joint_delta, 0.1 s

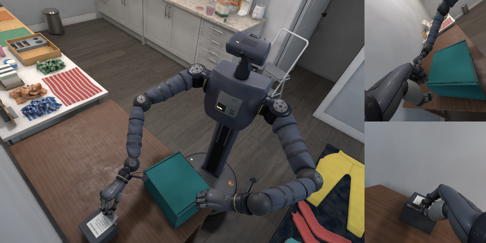R joints 74 29 -103 61 -13 -26 128, 795 -174 93, 56 25 -79, 83 -13 55, 0, tips 15 40 124, 24 51 126, 6 53 125, -9 40 59, -21 40 54. L joints 70 47 -60 85 -68 67 131, 580 154 237, 6 -25 -97, -20 95 -26, 31, tips 15 -24 124, 21 -70 125, 4 -70 126, -13 -71 122, -28 -72 109. Torso joints 702. Base. Camera 993 201 1057, -63 -32 -71, -55 83 11

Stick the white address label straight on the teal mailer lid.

R514502494503522503486500t501513495i498492497m500493497r499500498l500501499 L500501500501500500500501t500500500m500500500r500500500l500500500 B500500500
